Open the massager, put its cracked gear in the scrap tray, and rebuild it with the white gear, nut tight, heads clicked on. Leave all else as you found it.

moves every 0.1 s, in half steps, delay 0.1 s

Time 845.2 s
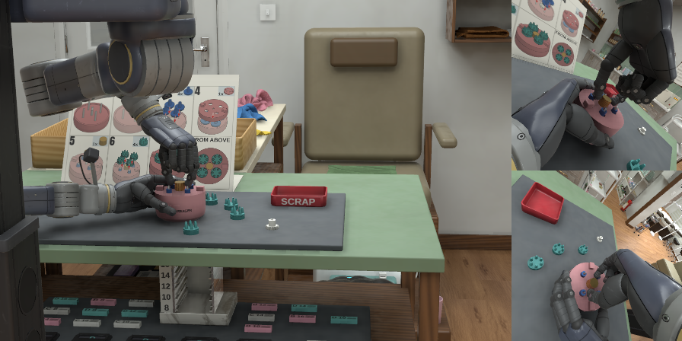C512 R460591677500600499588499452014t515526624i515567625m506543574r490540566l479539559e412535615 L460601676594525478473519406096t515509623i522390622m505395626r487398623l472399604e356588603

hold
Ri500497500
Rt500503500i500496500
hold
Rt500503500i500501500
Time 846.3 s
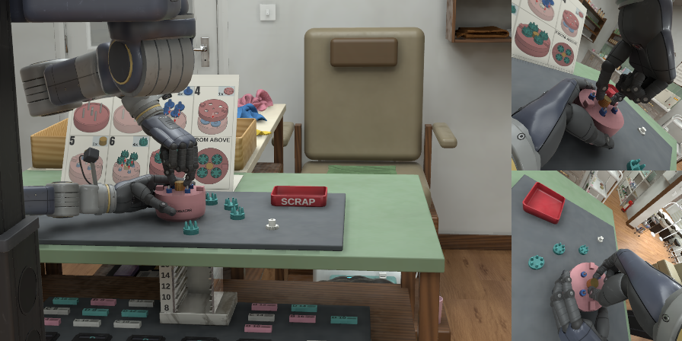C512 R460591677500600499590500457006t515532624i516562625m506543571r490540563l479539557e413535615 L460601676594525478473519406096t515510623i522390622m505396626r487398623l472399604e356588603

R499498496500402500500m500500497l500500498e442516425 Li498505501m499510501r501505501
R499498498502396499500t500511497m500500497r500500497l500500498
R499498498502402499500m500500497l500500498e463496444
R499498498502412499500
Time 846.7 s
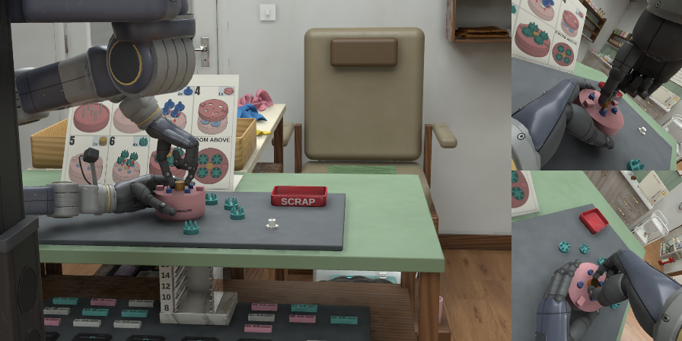C512 R460591677499600499596502527006t516532624i516563625m506543568r490540560l479540554e401538600 L460601676594525478473519406096t515509624i522391621m504395626r488398623l472399604e356588603

R499498498502418499500m500500497r500501498l500501498
R501498498502424499500
R501498498502428499500
R501500498500430500500t501511497m500501498r500501498l500501499
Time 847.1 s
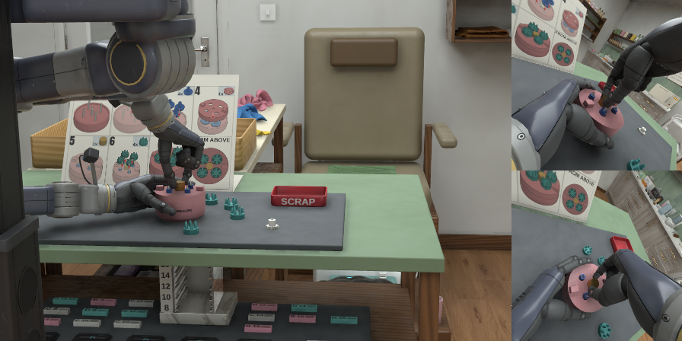C512 R460591677499600499564502577006t515532624i516562625m506543564r490541558l478541552e397532595 L460601676594525478473519406096t515509624i521391621m504395626r488398623l472399604e356588603

R503500497500430500500
R504498499502426501500t501507498i501492498r500501499l500501499
R502498499502418501500t500508498i501491498m500501500r499502499
R502500499500406500500t500510497i501490497
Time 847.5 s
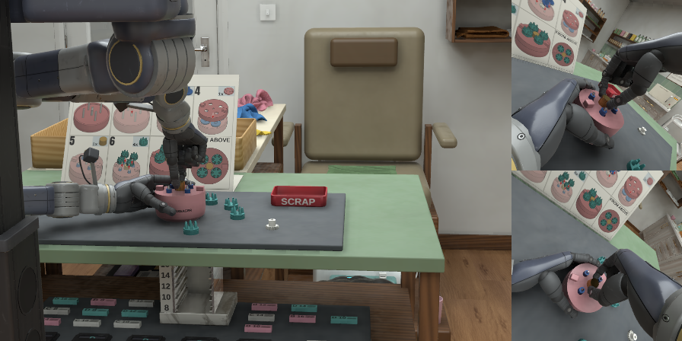C512 R460591677499600499515501599007t516532624i516562625m506544563r490542556l478542551e400531601 L460601676594525478473519406096t515509624i521391621m504395626r488398623l472399604e356588603

R502500499500398500500t500512497i501489497e568524574
R502500499501396502500
R502500499501396502500e581512570
R501500498501394502500t499513496
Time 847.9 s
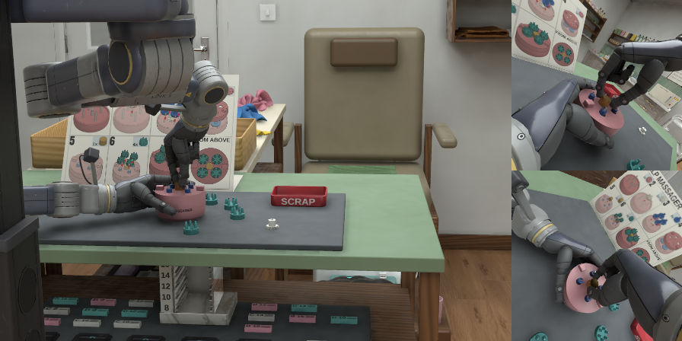C512 R460591677500600499443501582007t517531624i515562625m506545563r489543556l478542551e413537615 L460601676594525478473519406096t515509624i521391621m504395626r488398623l472399604e356588603

R501500498499394502500
R501502498499396502500e580512543
R499500498499396502500
R499500496498396501500e567486534
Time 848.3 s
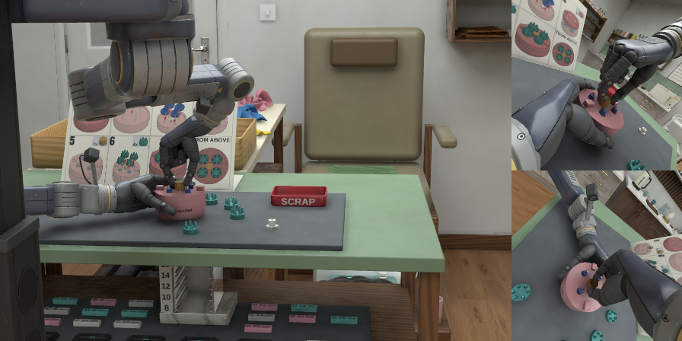C512 R460591677500600500402500518007t517531624i515562625m506545563r489543556l478542551e430539625 L460601676594525478473519406096t515509624i521391621m504395626r488398623l472399604e356588603

R501502496498418501500t499506498i501495498e545468526
R499498498500460500500t500499500i500499500
Rt500498500i500501500 Li498504502m501511501
Rt500497500i500502500
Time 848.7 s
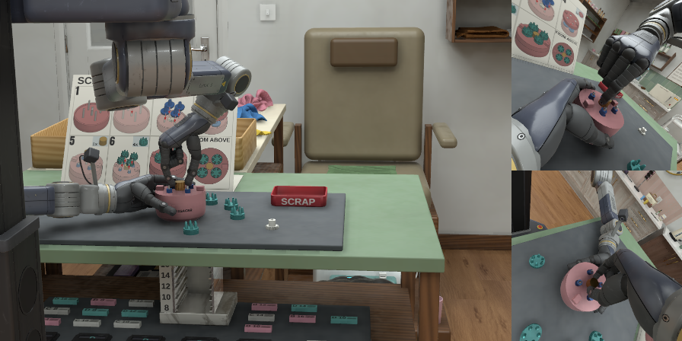C512 R460591677499600500404499471009t517530624i515563625m506545563r489543556l478542551e439536630 L460601676594525478473519406096t515509624i521391621m504395626r488398623l472399604e355588603

Rt500497500i500503500
Rt500498500
Rt499499500m500499503r500498502l500499502
Rt499499500i500501500r500499504l501498503
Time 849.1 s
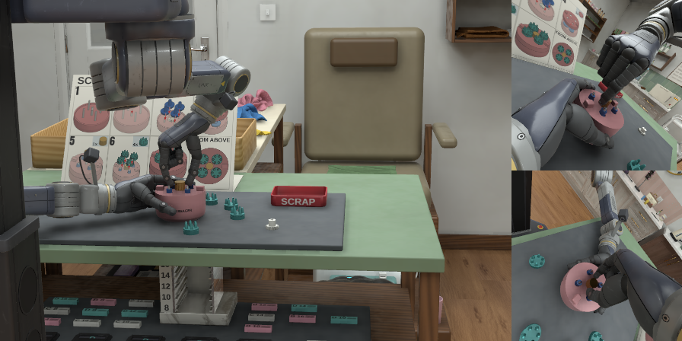C512 R460591677500600500404500471013t517527624i515566625m506545563r489543556l478542551e439536630 L460601676594525478473519406096t515509624i521390622m504395626r488398623l472399604e355588603

Ri500501500m500499507r500498507l501498506
R501500498t499499500m500500505l501499503
Rt499499500m500500503r500500504
Rm500500502r500500502l500500502
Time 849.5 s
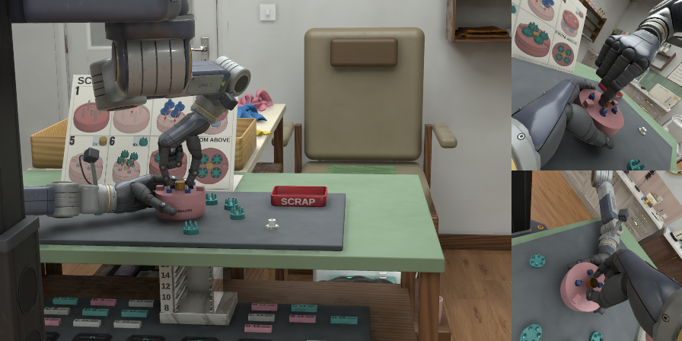C512 R460591677500600499404500471014t516527624i515567625m507544569r490541562l478540556e439536630 L460601676594525478473519406096t515509624i521390622m504395626r488398623l472399604e355588603

Rm500500502r500500502
R501498496500506500500
R501494496500520500500m500500502r500500502l500500502
R499492498500546500500m500500502
R499494498500580500500m500500502r500499501l501500501e459484487
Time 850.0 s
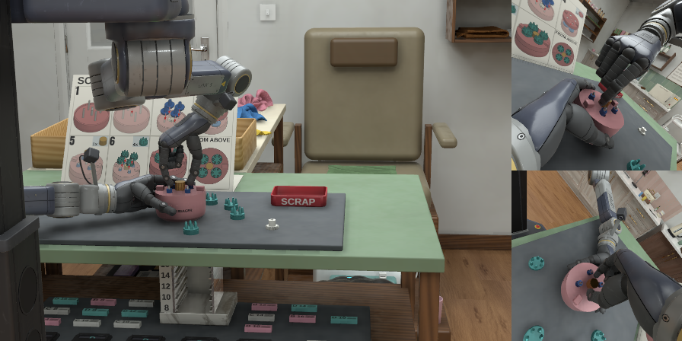C512 R460591677500600499402500478014t516526624i515567625m507544571r490541565l478540558e437536630 L460601676594525478473519406096t515509624i521390622m504396626r488398623l472399604e355588603

R499496498500600500500m500500502
R499498498500606500500e432480468
R499500498499606498500
R499498498499606498500e423480450
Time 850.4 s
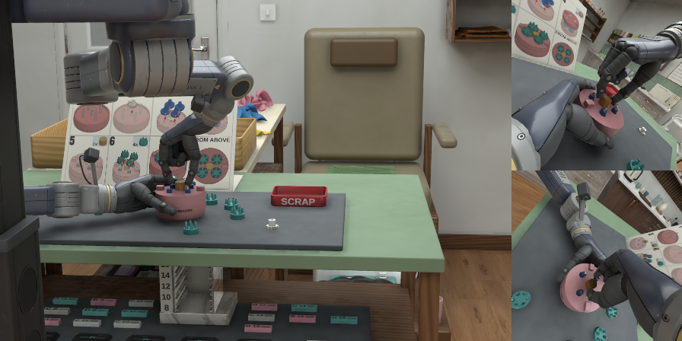C512 R460590677499600499411500546014t516526624i515567625m507543574r490540566l479540559e425532625 L460601676594525478473519406096t515509624i521390622m504395626r488398623l472399604e356588603

R499498498499608498500
R499498498499608498500e426482432
R499498498499602498500
R499498498501590498500e445480435
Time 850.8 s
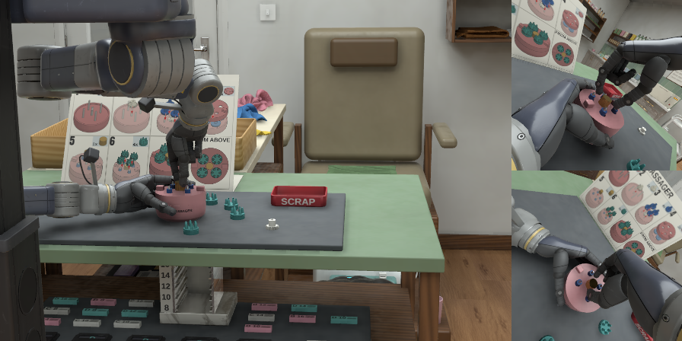C512 R460590677499600498473501596014t515526624i515567625m507543574r490540566l479540559e408528612 L460601676594525478473519406096t515509624i521390622m504395626r488398623l472399604e356588603

R500500500499582498500e460460451
R500498500499576498500
R499498502499566498500
R499498502499562498500
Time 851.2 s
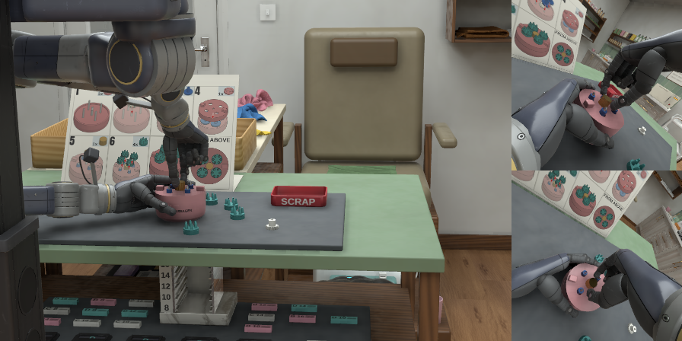C512 R460590676498600499537502593014t515526624i515567625m507543574r490540566l479540559e399521601 L460601676594525478473519406096t515509624i521390622m504396626r488398623l472399604e356588603

R499498502499562498500
R498498501499566498500
R500500500500568500500e507576494
R502500499499574498500e521592506
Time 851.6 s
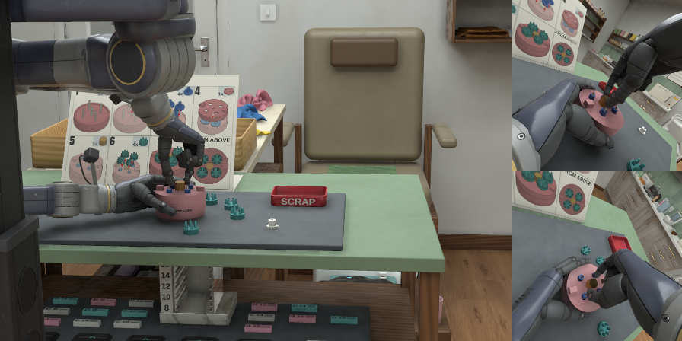C512 R460590677499600498576502566014t515526624i515567625m507543574r490540566l479540559e397526596 L460601676594525478473519406096t515509624i521390622m504396626r488398623l472399604e356588603

R501500498499588498500
R501500498500600500500
R502500499500604500500
R504502499498598501500e560476582
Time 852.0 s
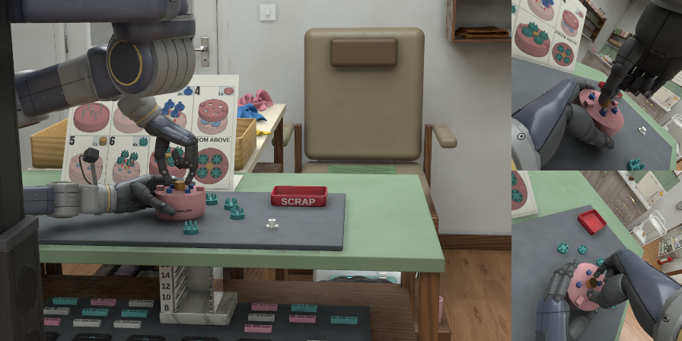C512 R460590677500600499600500507014t515526624i515567625m507543574r490540566l479540559e403539602 L460601676594525478473519406096t515509624i521390622m504396626r488398623l472399604e356588603

R504504499498570501500e549468565
R502504499501540502500
R499502498501518502500
R499500498
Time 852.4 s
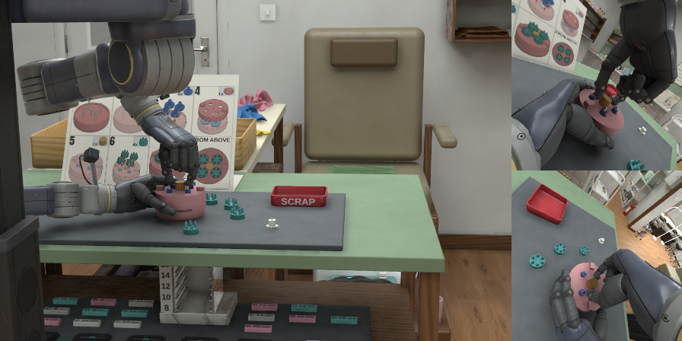C512 R460591677500600499589499454014t515526624i515567625m507543574r490540566l479540559e412535614 L460601676594525478473519406096t515510623i521390622m504396626r488398623l472399604e356588603

hold
Rt500504500i500495500
hold
Ri500495500
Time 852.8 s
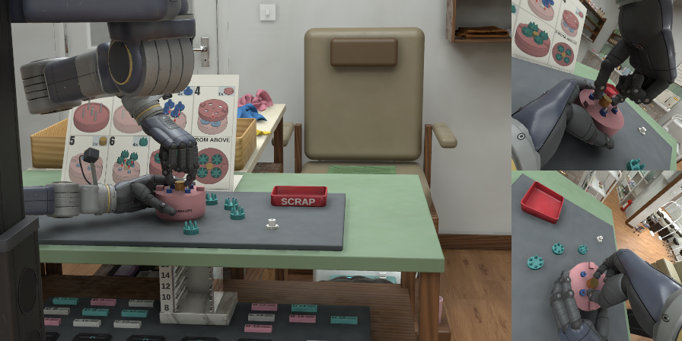C512 R460591677500600499588500452011t515528624i515565626m507543574r490540566l479540559e412535615 L460601676594525478473519406096t515510624i521390622m504396626r488398623l472399604e356588603

Rt500503501i500499500
Rt500503500
Rt500499500i500498500
Rt500504498i501492498
Rt501508497i502487496m500500497r500500497l500500498
R501500498500486500500t501512496i502485495
